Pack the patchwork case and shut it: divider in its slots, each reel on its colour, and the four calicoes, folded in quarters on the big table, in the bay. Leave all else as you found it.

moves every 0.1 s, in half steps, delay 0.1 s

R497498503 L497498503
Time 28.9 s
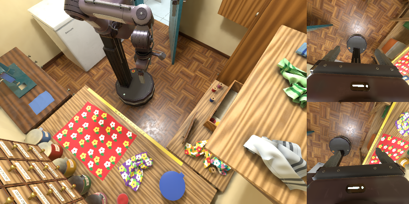C566 R481652363500600500474500403110e415585401 L526643477500600500474500403110e468574543

R497494503 L499494504
R499482504e506484500 L499482504e504486495
R499466504e505468497 L497468503e505468495
R497452503e506458500 L497456503e504458495
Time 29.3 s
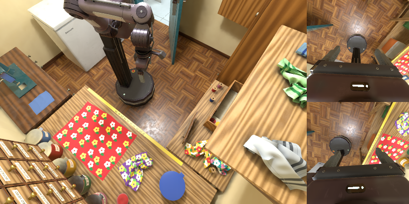C566 R481649363500600500474500403110e415584402 L526640477500600500474500403110e467573543

R497446503e509454505 L497448503e500458494
R499448504e510454503 L497448503e500460494
R499458504e507460498 L499458504e504460495
R498460501e505460497 L499462504e505462495
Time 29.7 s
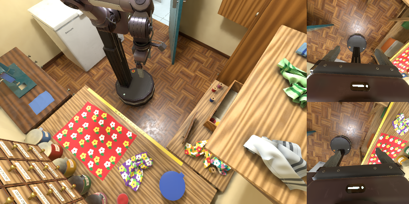C566 R481638363500600500474500403110e416574403 L526629477500600500474500403110e467563543

R498458501e506460500 L499458502e504462495
R499460504e504460499 L498458501e504462495
R498462506e503462497 L497462503e505462497
R497470503e501466490 L496474505e509462498
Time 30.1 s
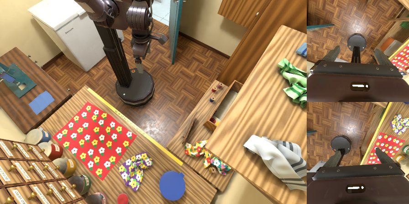C566 R481629363500600500474500403110e416565403 L526620477500600500474500403110e467554543

R497486503 L498488506
hold
hold
hold
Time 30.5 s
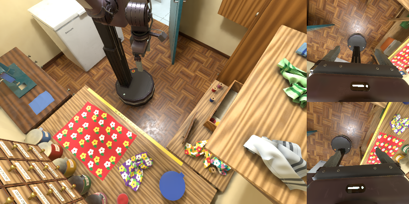C566 R481627363500600500474500403110e415560401 L526618477500600500474500403110e468549543

hold
hold
L495498503
L496502499
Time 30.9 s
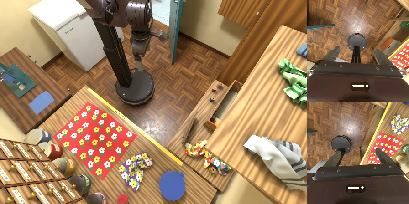C566 R481627363500600500474500403110e415560401 L526618477500600500474500403110e467549543

L495508495498498501500
L493514490496498505500
L489518487494496507500
L488522482494494507500
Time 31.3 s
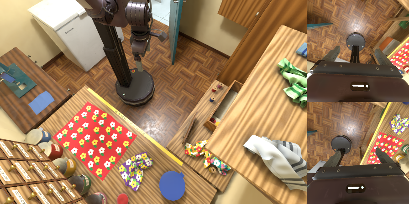C566 R481627363500600500474500403110e415560401 L525620475497600498475498403110e470550543

L485524479493494509500
L479528471491494510500
L476530468488492511500
L474530466488490513500
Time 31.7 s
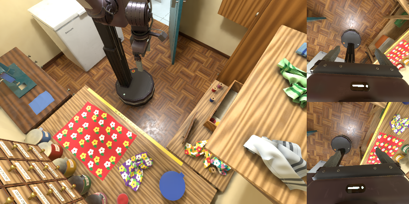C566 R481627363500600500474500403110e415560401 L521627468491599492481491402110e477552545

L469530462487488515500e546520505
L464530459487486517500e548524505
L461526456484484520500e554532509
L457520453483480524500e559538512
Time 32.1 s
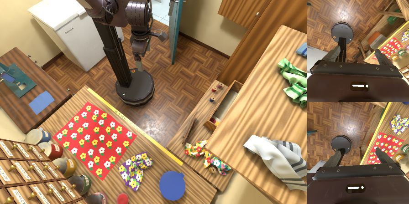C566 R481627363500600500474500403110e415560401 L515634459480596482492480402110e487556547

L455514452482478526500e561542513
L455506452481476530500e560548515
L456496450480474534500
L458486451481470536500
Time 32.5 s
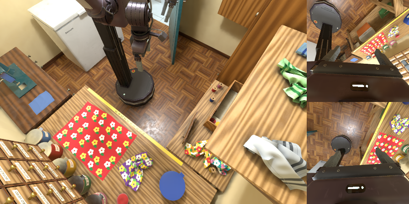C566 R481627363500600500474500403110e415560401 L505636447465586464515467407110e499565550

L463478454482466541500
L470468458481464545500
L480456461482464549500
L491448466483462553500
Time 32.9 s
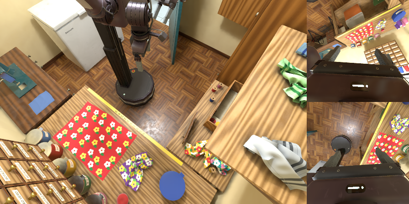C566 R481627363500600500474500403110e415560401 L498631436452566443549466420110e512579556

L502446469482458557500
L514444473481458561500
L521442477481458567500
L525444476478458571500
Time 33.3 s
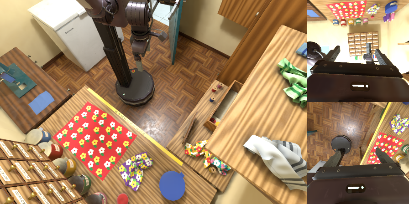C566 R481627363500600500474500403110e415560401 L500619429451534420582488445110e520597563

L529446477474458576500
L530446483472458584500e509596513
L535448495469460589500e502586507
L538454511465464594500e497586503
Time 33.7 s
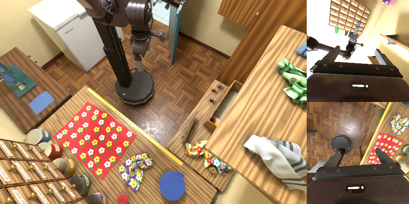C566 R481627363500600500474500403110e415560401 L508607424472492404589535471110e523618567

L548464528463468600500e492588500
L558478544464470604500e487584503
L567496558463472608500e482582503
L574520571461474609500e477582500
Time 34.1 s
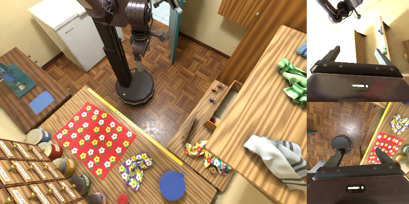C566 R481627363500600500474500403110e415560401 L520601431516462409547584473110e522636569

L577546582460474613500e471584500
L571570587460476613500e465584500
L561586584463476608500e459582499
L550594574469476595500e454578495
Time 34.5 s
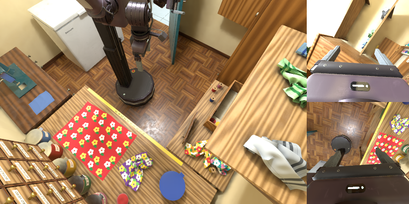C566 R481627363500600500474500403110e415560401 L537613449563473427477583449110e515654570

L540594565475478580500e448574494
L531588559481480565500e444570492
L530582556489480555500e442566492
L528578556493480548500e440560491
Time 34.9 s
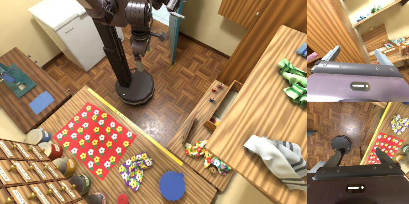C566 R481627363500600500474500403110e415560401 L546634463581505442447549430110e504671570

L527580558494480542500e438552493
L523582558497480541500e435548496
L518584561499482539500e434542498
L513586566500482537500e434538498
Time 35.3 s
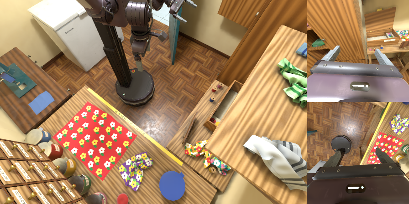C566 R481627363500600500474500403110e415560401 L552652475583531453445528421110e489683570

L508588569500480535500e436532499
L500586566500480535500e438526499
L494584567501482534500e439520502
L489582568501482532500e441518502
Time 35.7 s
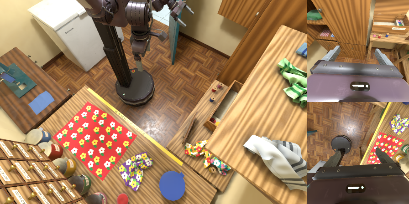C566 R481627363500600500474500403110e415560401 L553672490577553465451513414110e474691570

L485578567504484530500e446514501
L480572563504484528500
L477566560503484526500
L475562557502486523500
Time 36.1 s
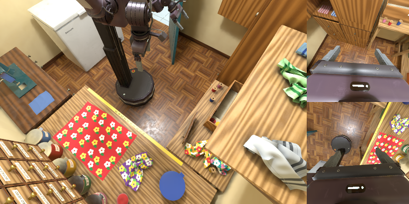C566 R481627363500600500474500403110e415560401 L550689503567570475460505408110e461694571

L475556553502488523500
L474548549503490519500
L475542543503490518500e469498506
L477536537504490516500
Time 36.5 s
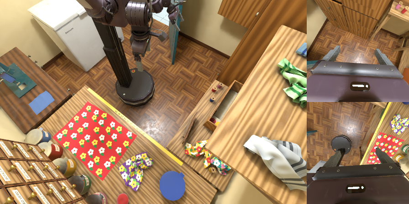C566 R481627363500600500474500403110e415560401 L544701514556581482468501405110e450695571

L480530534503492513500
L484524529502494509500
L486516519502496507500
L490510514501498504500
